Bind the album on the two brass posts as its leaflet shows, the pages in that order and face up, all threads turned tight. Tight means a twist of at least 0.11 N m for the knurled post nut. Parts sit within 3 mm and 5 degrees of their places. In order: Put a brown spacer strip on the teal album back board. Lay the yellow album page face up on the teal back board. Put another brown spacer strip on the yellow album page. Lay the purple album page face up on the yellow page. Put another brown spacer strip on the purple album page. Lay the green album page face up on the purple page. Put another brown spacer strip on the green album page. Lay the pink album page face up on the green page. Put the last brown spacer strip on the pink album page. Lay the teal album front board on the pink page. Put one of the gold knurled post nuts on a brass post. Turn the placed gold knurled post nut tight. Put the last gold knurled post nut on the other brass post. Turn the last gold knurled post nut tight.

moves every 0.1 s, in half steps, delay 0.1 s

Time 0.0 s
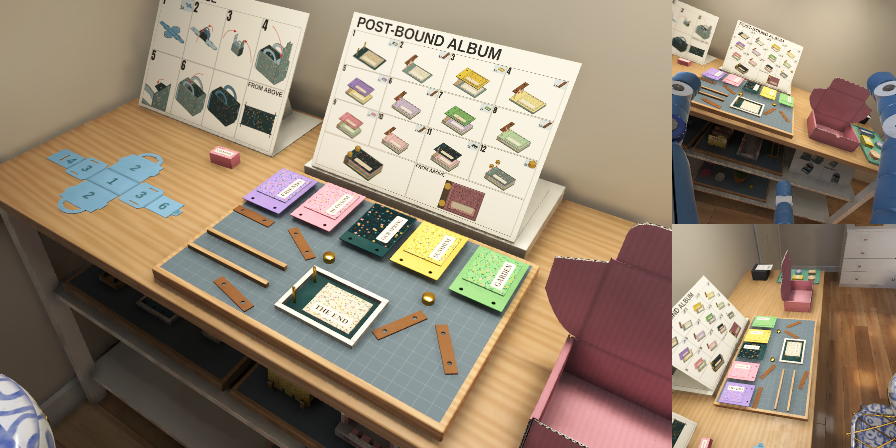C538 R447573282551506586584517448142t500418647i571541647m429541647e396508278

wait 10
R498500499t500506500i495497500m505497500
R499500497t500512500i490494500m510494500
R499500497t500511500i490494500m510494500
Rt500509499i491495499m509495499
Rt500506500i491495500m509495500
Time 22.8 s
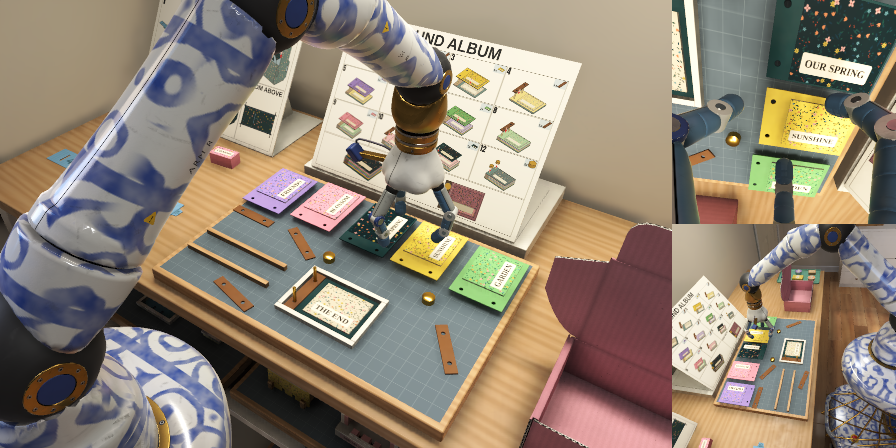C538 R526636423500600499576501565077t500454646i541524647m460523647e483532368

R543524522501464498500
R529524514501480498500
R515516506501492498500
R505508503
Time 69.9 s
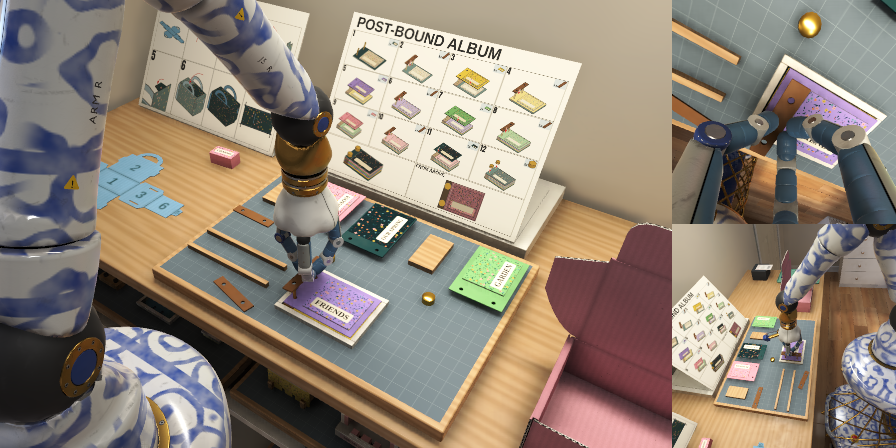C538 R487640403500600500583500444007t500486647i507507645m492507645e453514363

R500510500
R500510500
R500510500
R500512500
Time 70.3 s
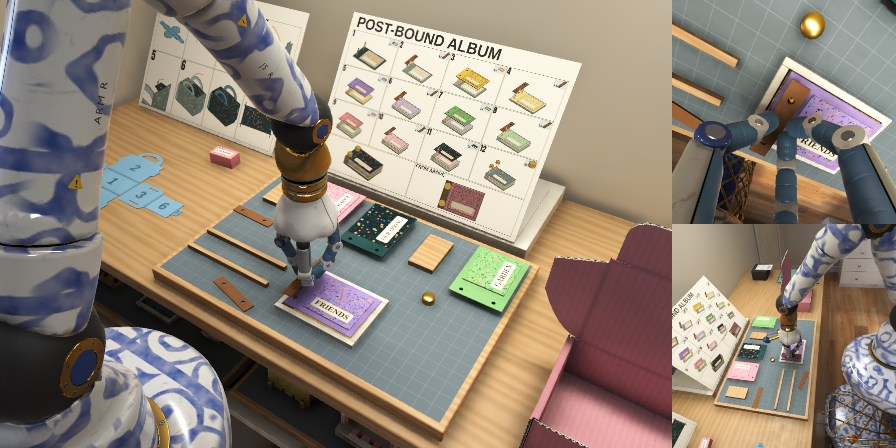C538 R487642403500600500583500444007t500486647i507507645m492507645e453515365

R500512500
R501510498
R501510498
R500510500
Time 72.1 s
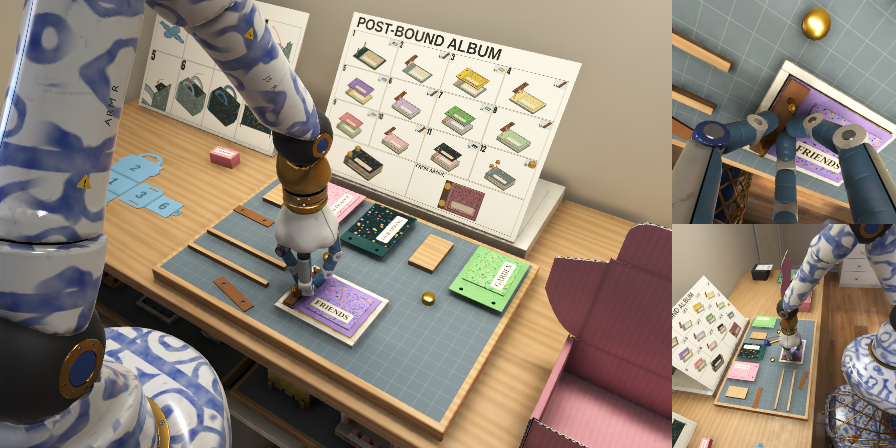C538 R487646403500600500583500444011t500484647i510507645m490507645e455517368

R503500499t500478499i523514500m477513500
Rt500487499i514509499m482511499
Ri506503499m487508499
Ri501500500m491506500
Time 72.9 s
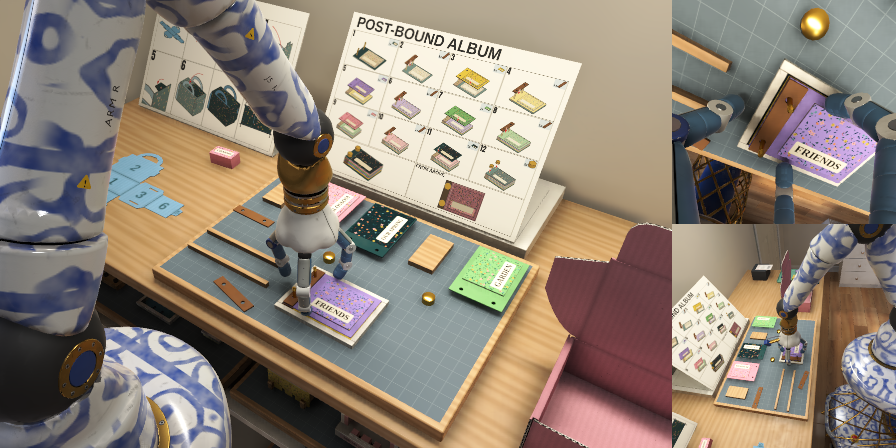C538 R487646403500600500583500444079t500454646i541523646m456525646e455517368

R501490498
R500478500500498500500m501499500
R509462500500490500500
R522444501500476500500
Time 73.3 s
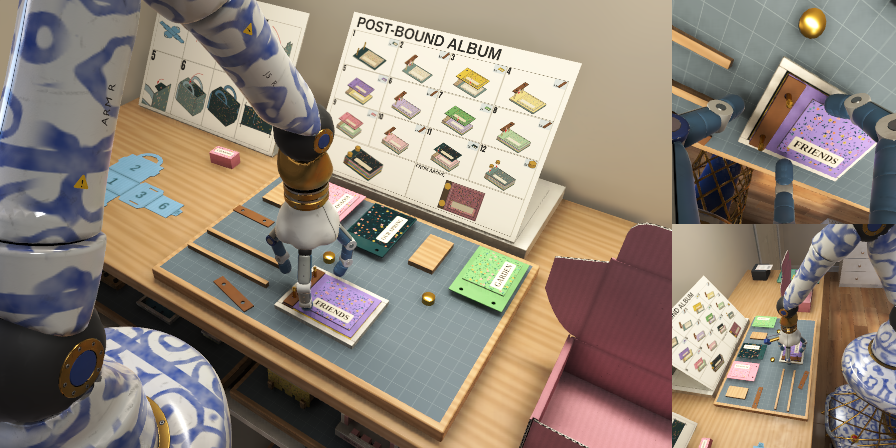C538 R487644402500600500583500445077t500454646i540524646m459524647e454516366

R547450506500460500500
R579472510500444500500
R601496513498436499500
R608502512498434499500
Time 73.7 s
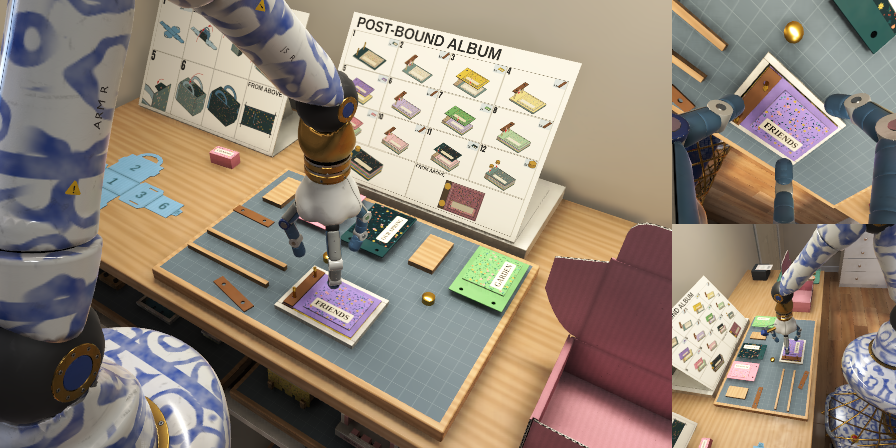C538 R497635404500600500595500470076t500454646i540524646m460523647e458515361

R606504511500436500500
R606504511501436498500
R605504513501436498500
R605502513501434498500
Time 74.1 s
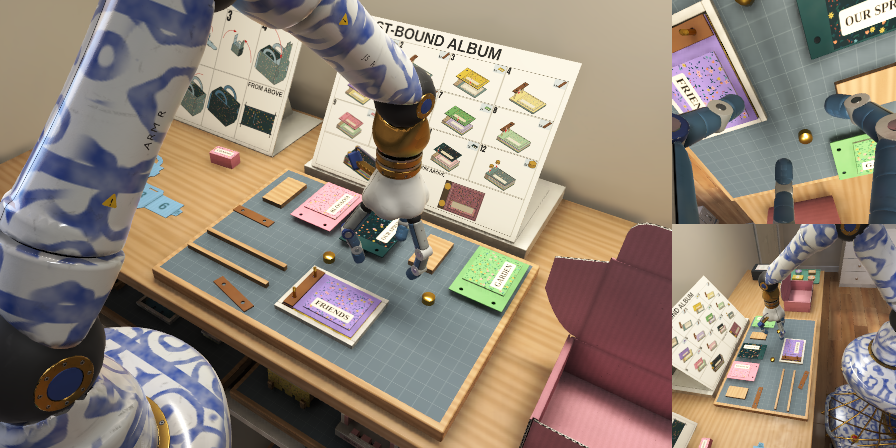C538 R520635407499600500598501518076t500454646i540524646m460523647e472522364

R603502512501436498500
R606504511501434498500
R599508512501438498500
R588516510501446498500
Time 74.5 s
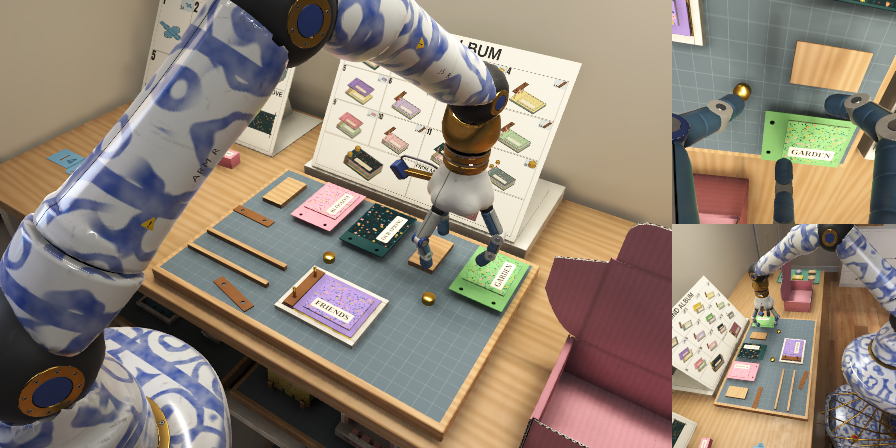C538 R542636410499600499578501562076t500454646i540524646m460523647e488534365

R569522509501460498500
R543526506501476498500
R520520505
hold
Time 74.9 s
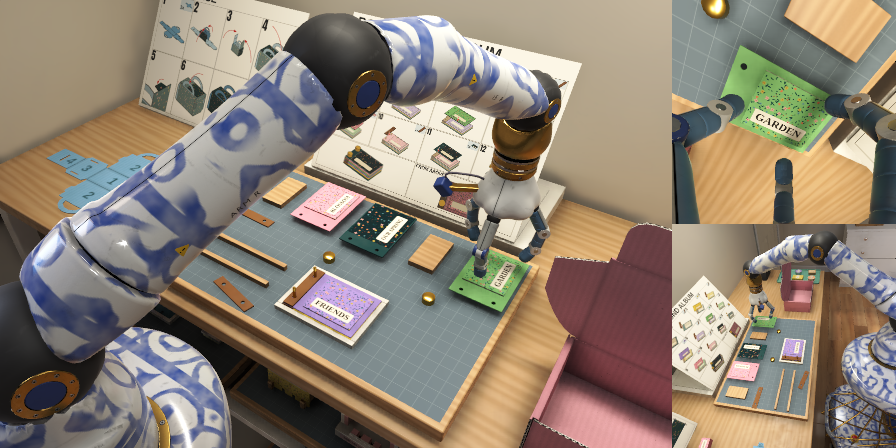C538 R557640412499600500556501583076t500454646i540524646m460523647e498548365

R500502500501500498500
hold
hold
R500502500
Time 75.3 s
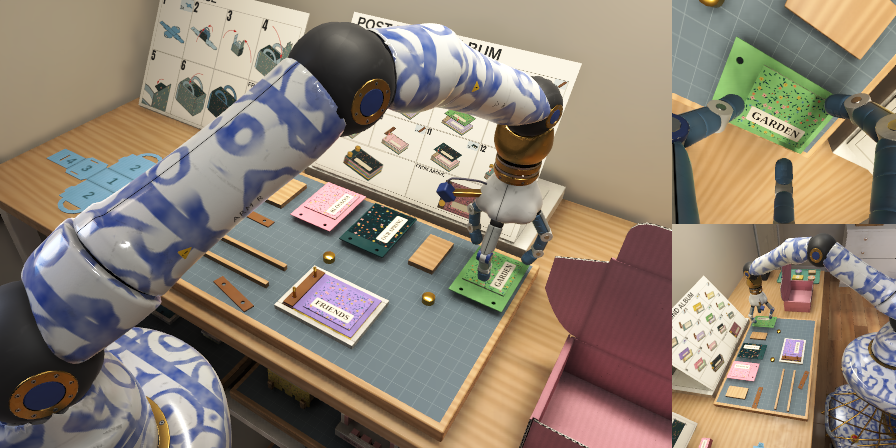C538 R558641412500600500555500583076t500454646i540524646m460523647e498548366

R500506500
R500508500
R500510500
R501510498
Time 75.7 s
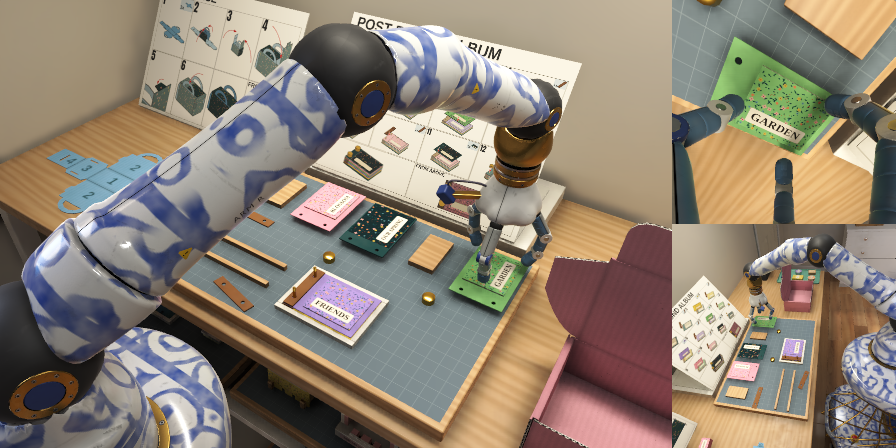C538 R558642412500600500555500583076t500454646i540524646m460523647e498549366

R501510498
R498508499
R498508499
R500508500
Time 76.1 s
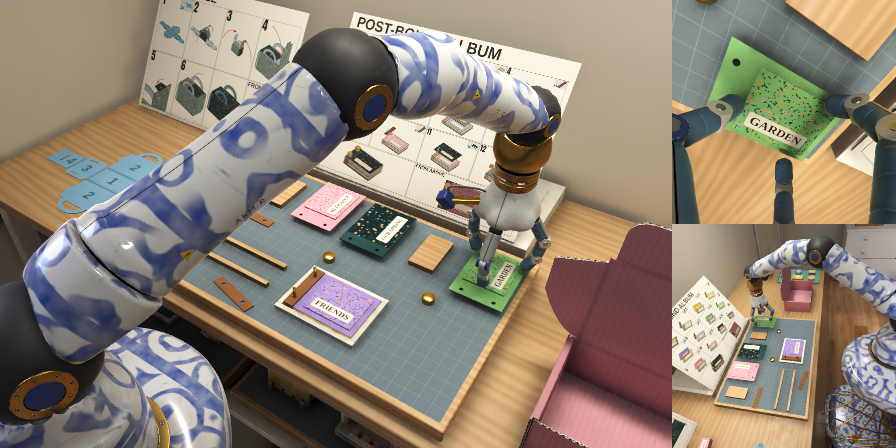C538 R558645412500600500555500583076t500454646i540524646m460523647e499550366

R502510501
R500510500
R500510500
R500508500
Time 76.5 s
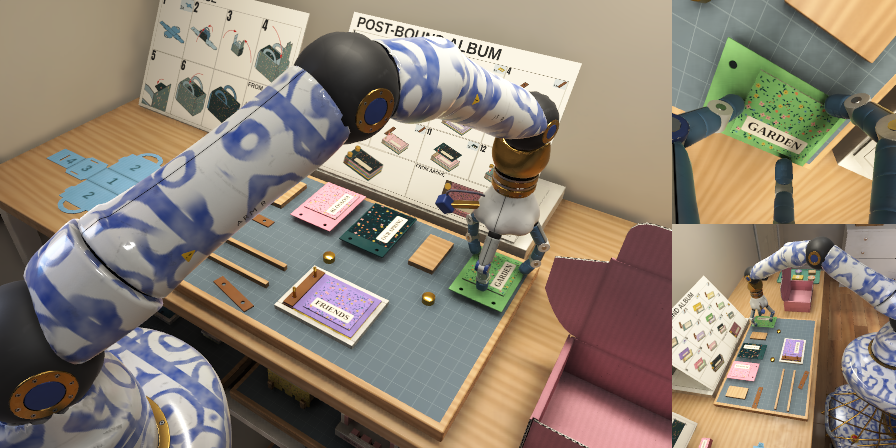C538 R558647412500600500555500583076t500454646i540524646m460523647e499551366

R500500500
hold
hold
hold
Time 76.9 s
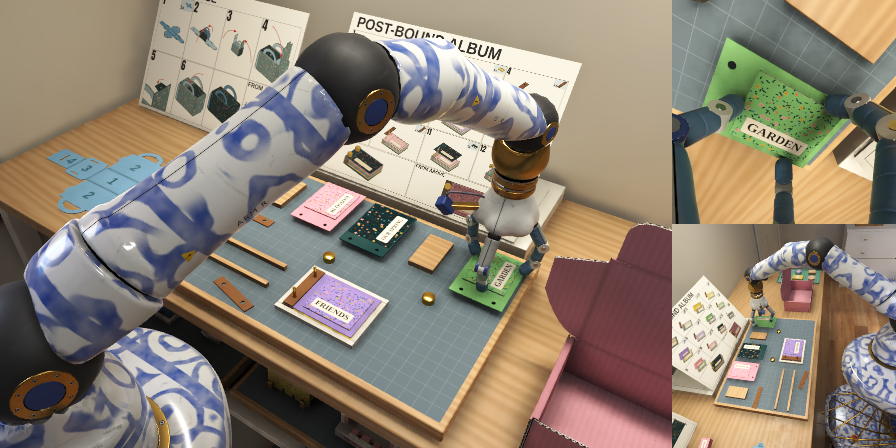C538 R558647412500600500555500583076t500454646i540523646m460523647e499551366

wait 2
Ri500499501
Rt500504500i497498500m504498500
Rt500505500i496497500
R498498499t500505500m504498500
Rt500499500i496498500m504498500
R500500500i496498500m504498500
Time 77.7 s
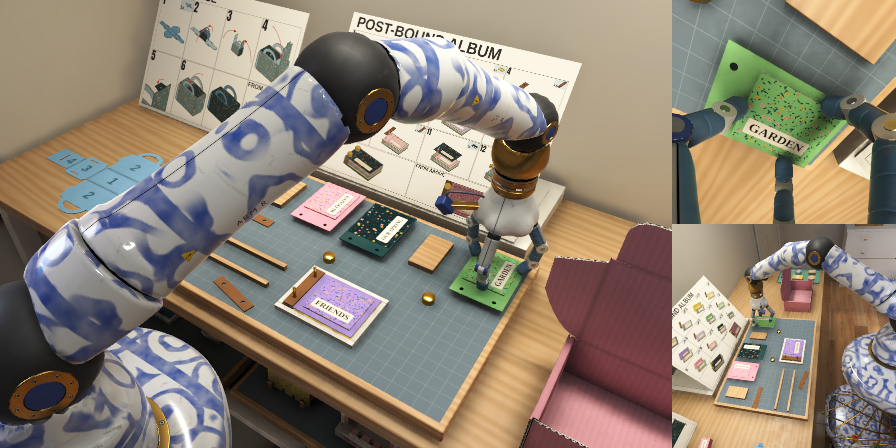C538 R558647412500600500555500583068t500458646i537521646m463521647e499551366

Ri496498500m504497500
Rt500504500m504498500
R500500500t500508499i492496498m508496498
Rt500508499i491496498m509495498
hold
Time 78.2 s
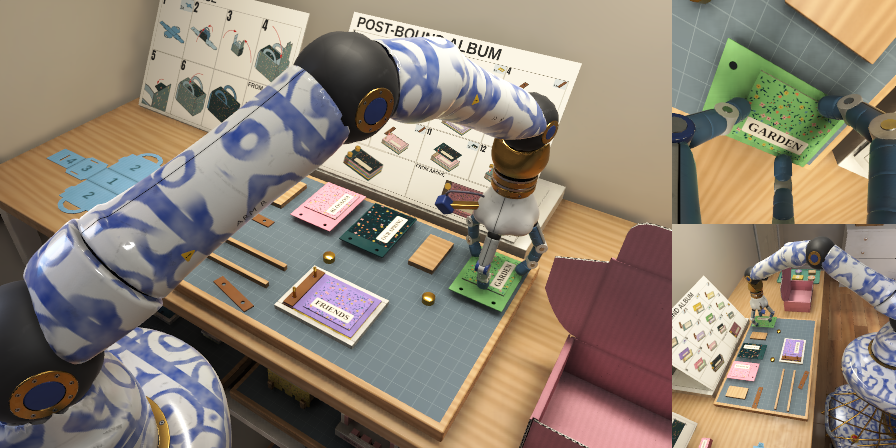C538 R558647412500600500555500583064t500461646i536519646m464519647e499551366

R500498500
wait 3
R500490500
R498480499500502500500
R497466498500512500500
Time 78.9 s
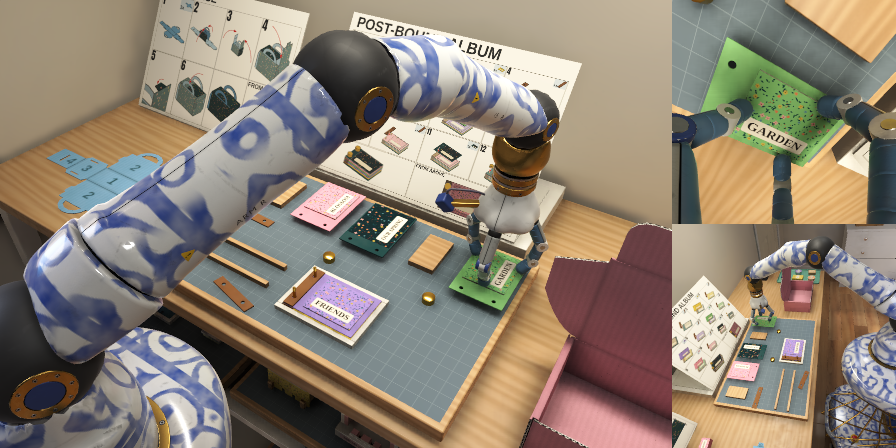C538 R558645412500600500556500583064t500462646i536519646m464519647e499551366

R490456497500524500500
R469456490500538500500
R448466482500550500500
R434482479500558500500
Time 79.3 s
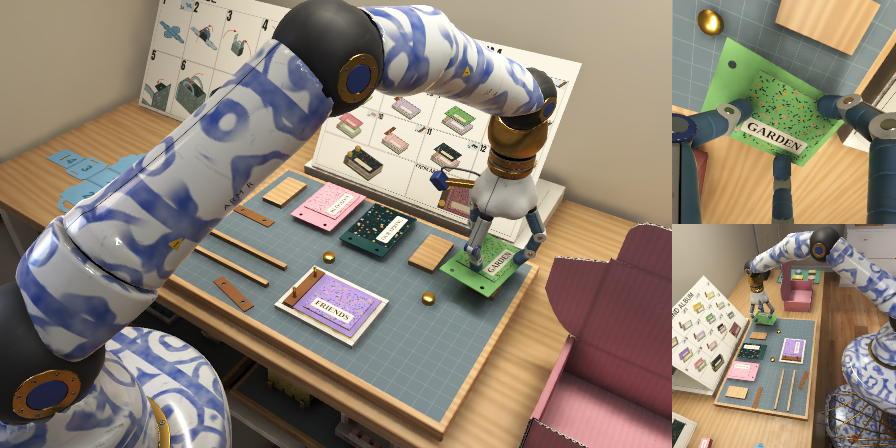C538 R554637410500600500572500569064t500462646i536519646m464519647e495544365

R429496476500560500500
R426502477502560501500
R422502475501560503500
R424502476499560502500
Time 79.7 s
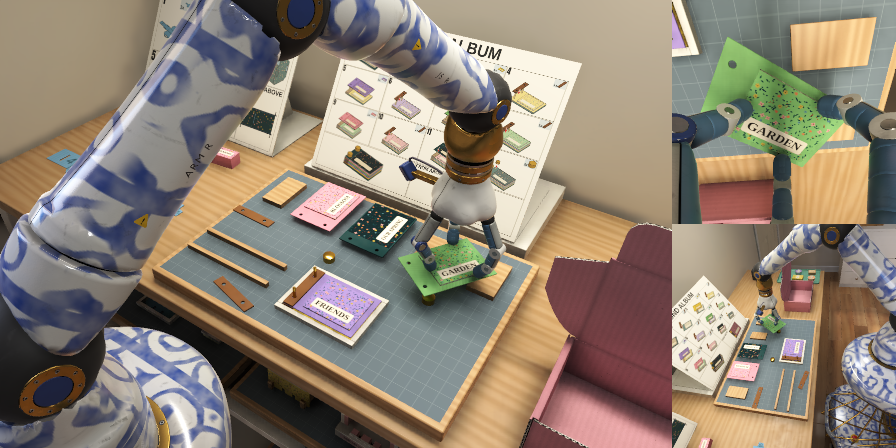C538 R538636405501600501595499532064t500462646i536519646m464519647e484531364

R424504476499560502500
R424504476499558502500
R425502474499558502500
R429502476499558502500
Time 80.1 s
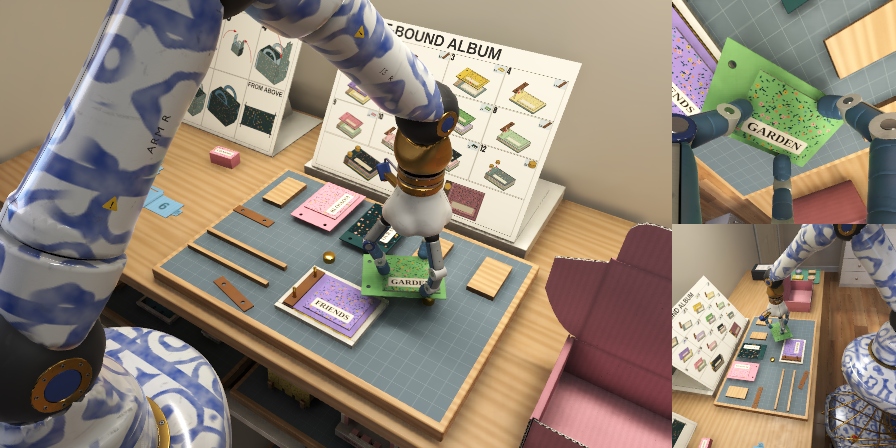C538 R522637399501600500599499488064t500462646i536519646m464519647e473522363

R430502477501556503500
R440502480500548500500
R450502483500538500500
R463502488499524502500
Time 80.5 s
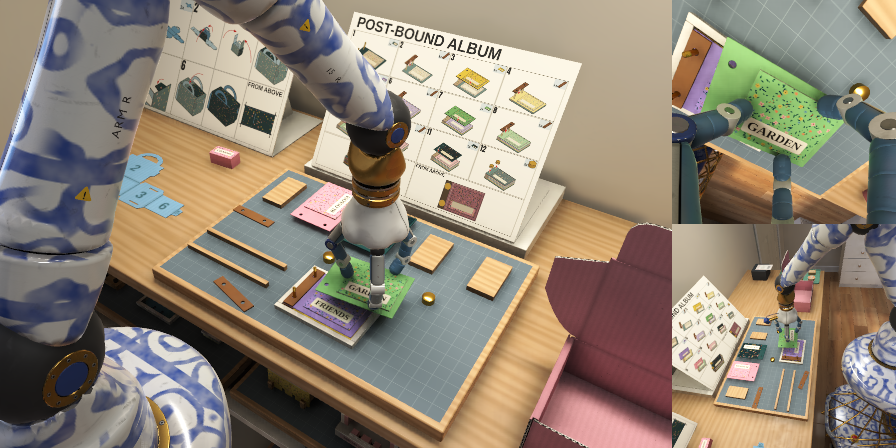C538 R508638394501600501587499451064t500462646i536519646m464518647e463516361

R476502494499512502500
R488502498
hold
hold
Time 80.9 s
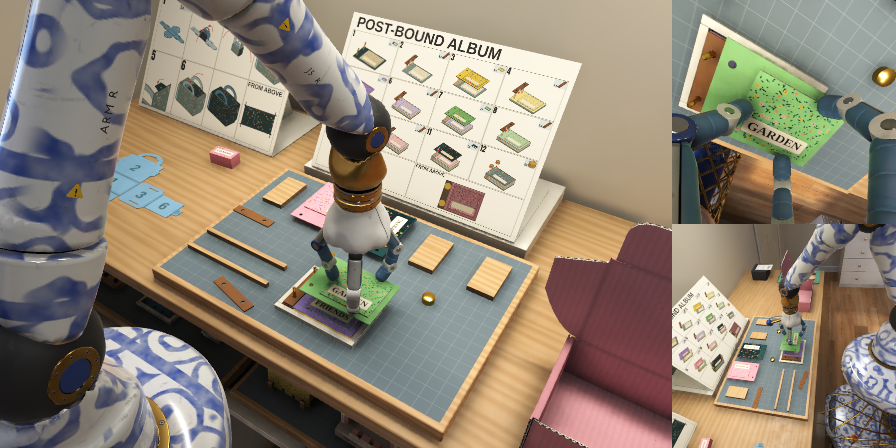C538 R504638393501600500583500444064t500462646i536519646m464518647e460515360

R500498500
R496498500
R490500501
R489500503
R489500503
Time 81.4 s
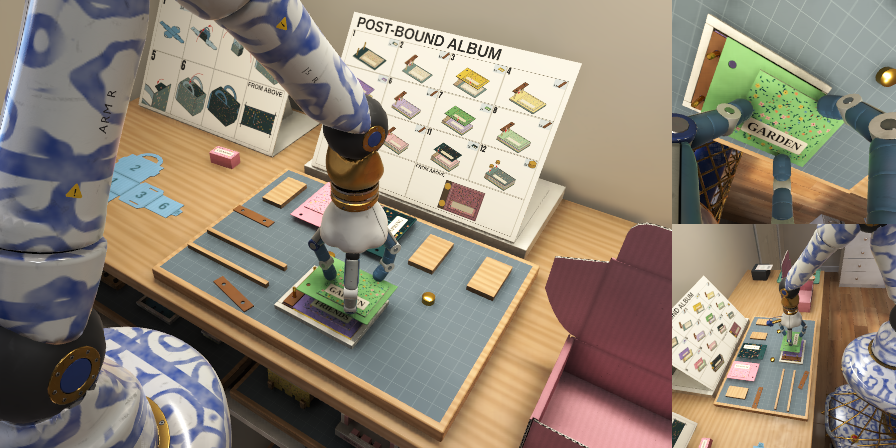C538 R503638393501600500583500444064t500462646i536519646m464518647e459515360

R489500503
R489500503
R490500501
R490500501
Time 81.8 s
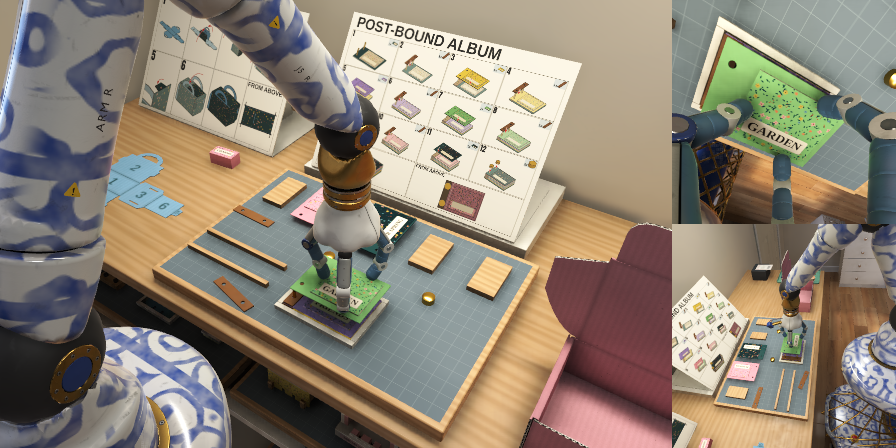C538 R500638394501600500583500444064t500462646i536519646m464518647e458514360

R489500503
R489500503
R490502501
R493504501
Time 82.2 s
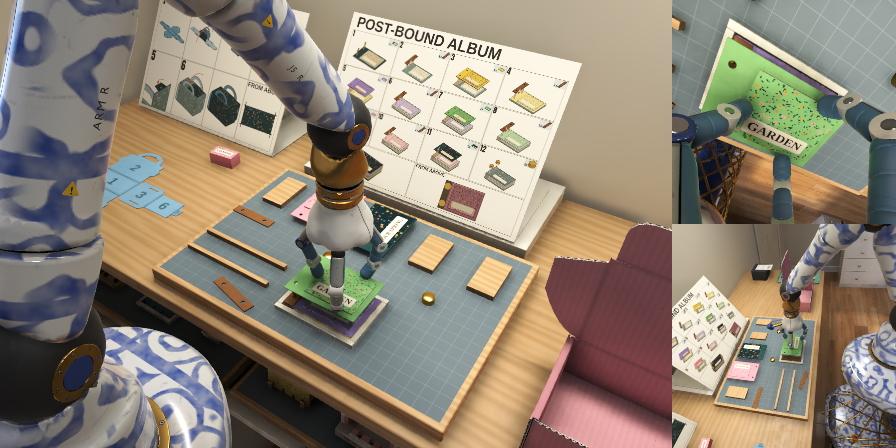C538 R498638394501600500583500444064t500462646i536519646m464518647e457514360

R496508500
R498510499
R500510500
R502510501
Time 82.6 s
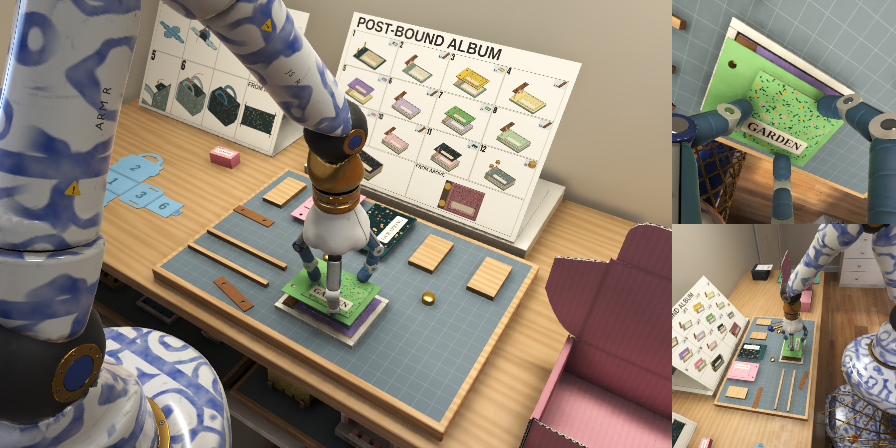C538 R497640394500600500583500444064t500462646i536519646m464518647e457514361

R502510501
R500510500
hold
R500502500
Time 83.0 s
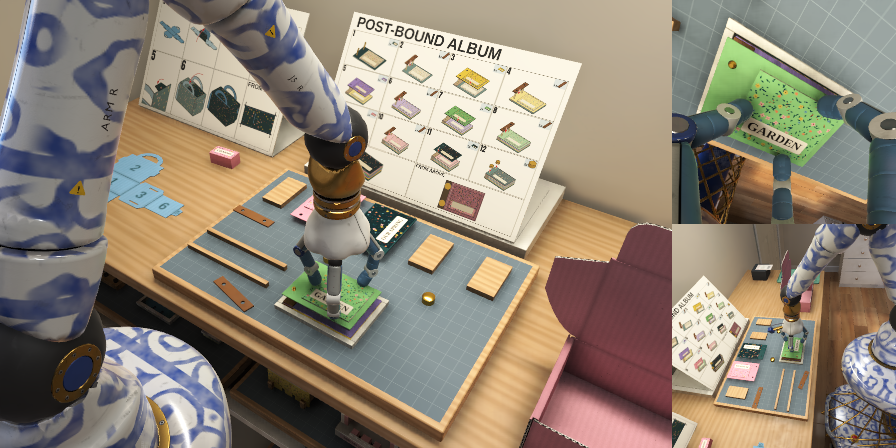C538 R497642395500600500583500444064t500462646i536519646m464518647e458515362

hold
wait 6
R502504501
R502510501
R500512500
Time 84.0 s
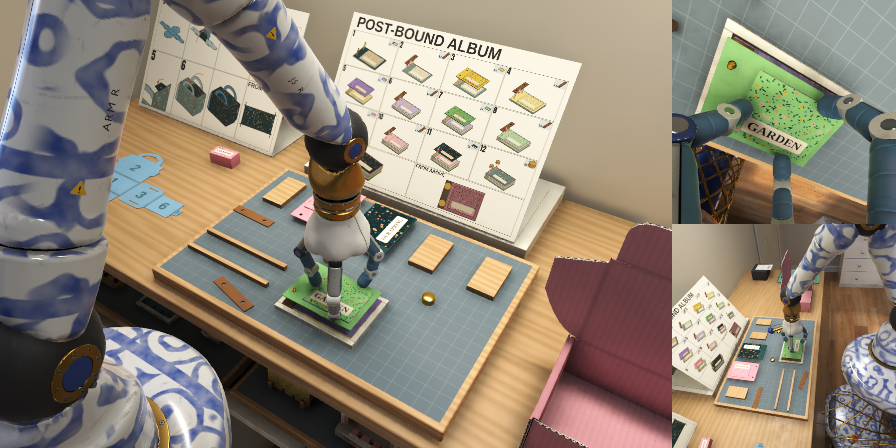C538 R498643395500600500583500444064t500462646i536519646m464518647e459516363

R498510499
R501510498
R501510498
R500506500
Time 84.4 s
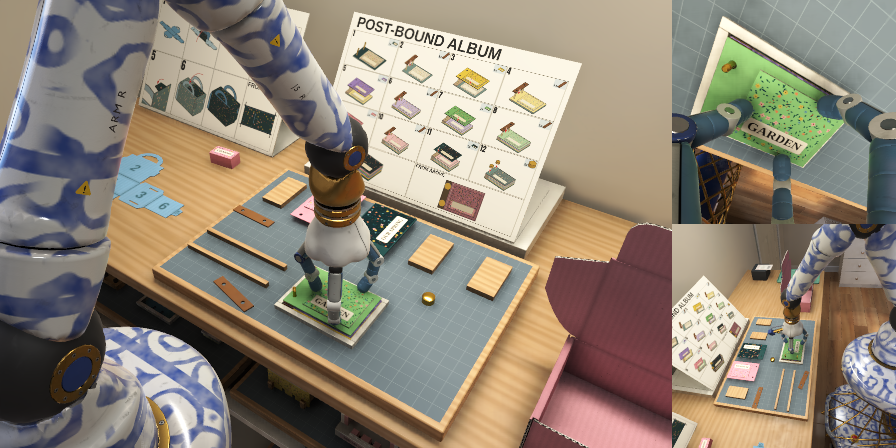C538 R498645394500600500583500444064t500462646i536519646m464518647e460517364

R500498500
hold
R500500500
hold
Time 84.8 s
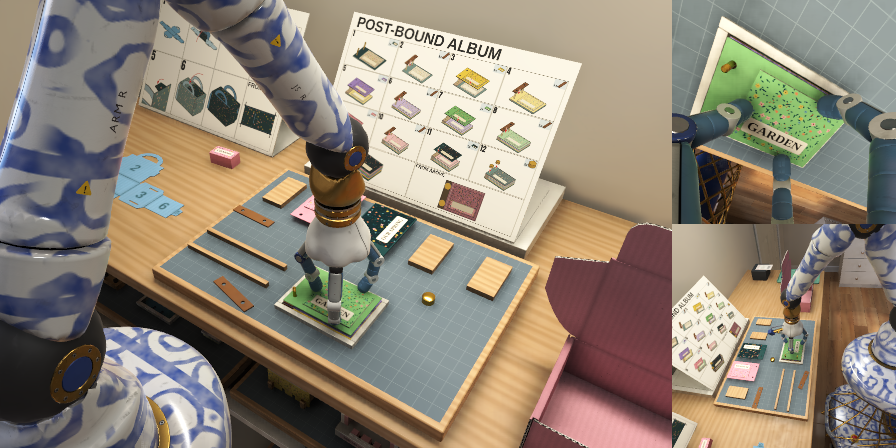C538 R498645395500600500583500444064t500462646i536519646m464518647e460517364

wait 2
Rm509498498
Rt500499500i496500499m504500499
R500498500t500494501i501503500m499504500
Rt500492500i504504500m496505500
Rt500492500i505505500m495505500
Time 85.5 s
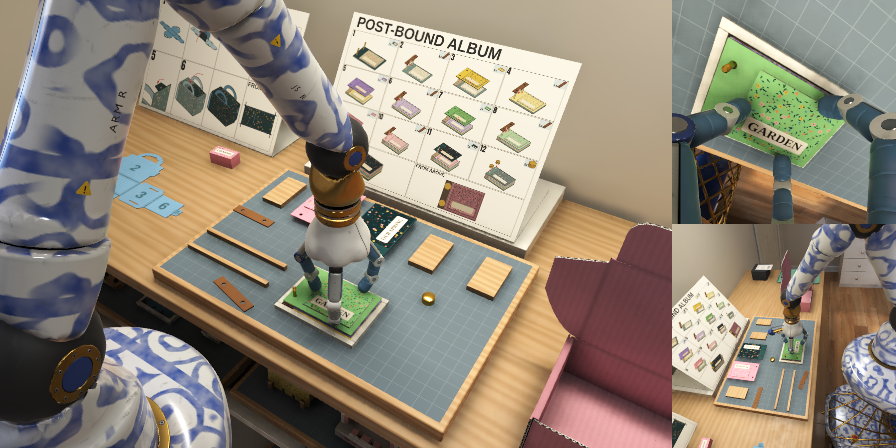C538 R498645395500600500583500444067t500458647i537520646m464520646e460517364

Rt500496500i503503500m496503500
Ri501501500
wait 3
R500496500
R500490500
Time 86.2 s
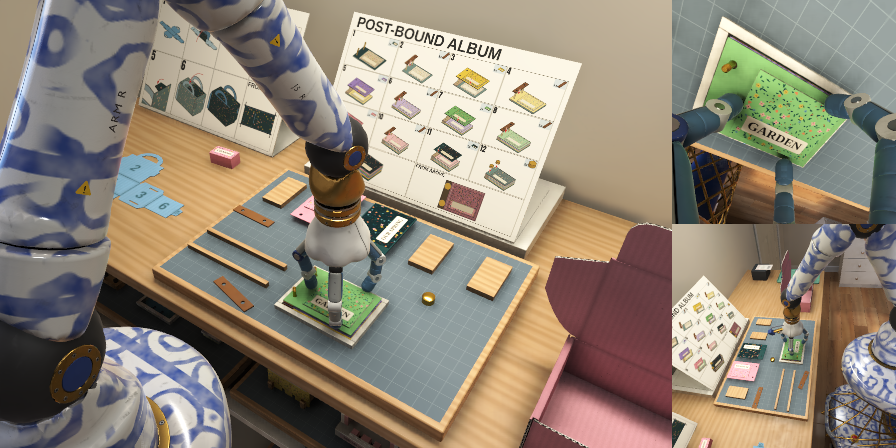C538 R498645395500600500583500444078t500453646i540523646m459524646e460517364

R500484500
R500476500
R500470500
R500476500
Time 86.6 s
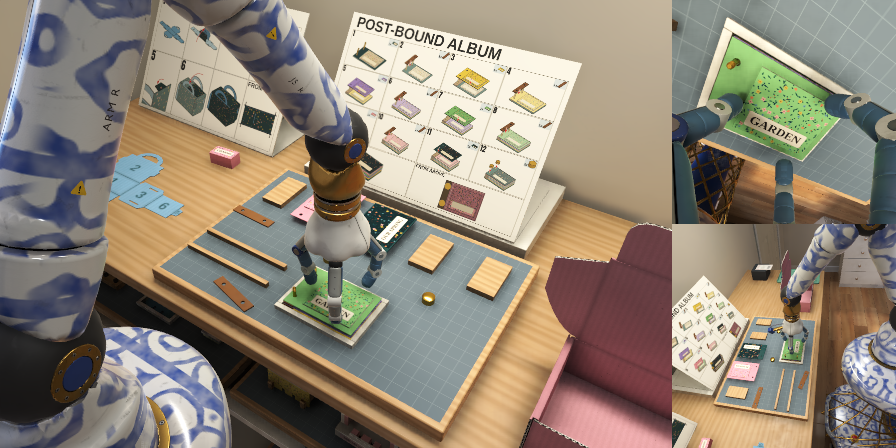C538 R498642395500600500583500444078t500453646i540523646m459524646e458515362

R500486500
R500494500
hold
hold
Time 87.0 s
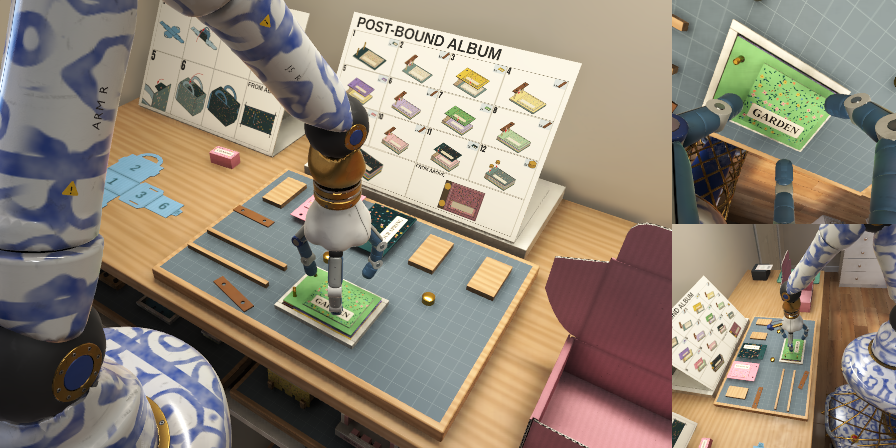C538 R498638395501600500583500444078t500453646i540523646m459524646e457514360

R497492501500492500500t500502500i499499500m501499500
R493484501500484500500t500507500i494496500m506496500
R479482504500472500500t500512500i490494500m510494500
R462484511500460500500t500512500i490494500m510494500
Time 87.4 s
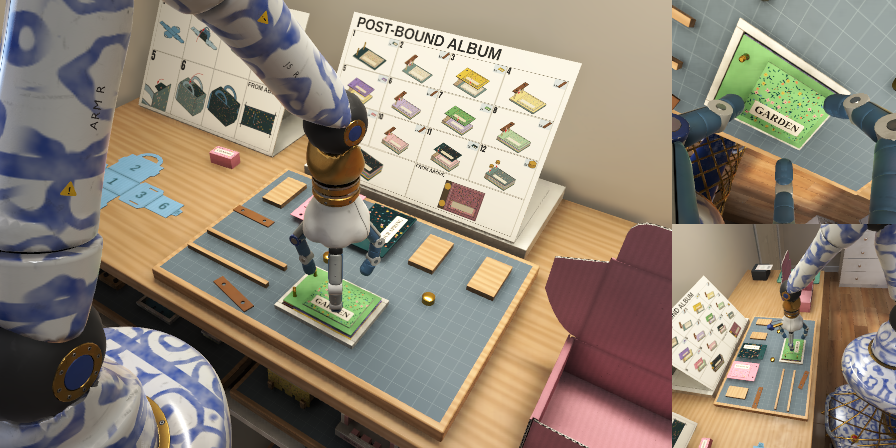C538 R497637395501600500586500449074t500455647i539522646m461523647e456513359

R446492515500448500500t500512500i490494500m510494500
R436498517499442502500t500512500i490494500m510494500
R433502517499440502500t500502500i498499500m502499500
R433504517500440500500t500505498i493496498m507496498
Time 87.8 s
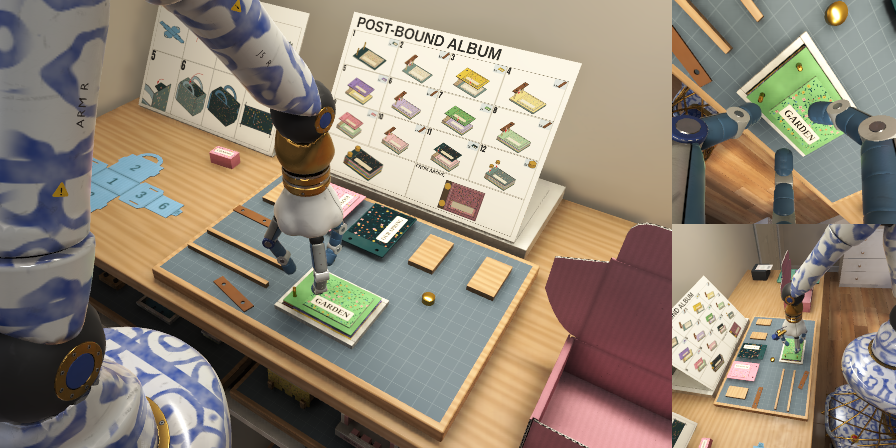C538 R486635397500600500599500483044t500471647i526515647m473515647e452511356

R432504519500438500500t500503500i496498500m504498500
R433504517499440502500t500503499i497499499m503498499
R433506517499440502500t500505499i495497498m506497498
R436510517500440500500t500499500i500500501m501500500
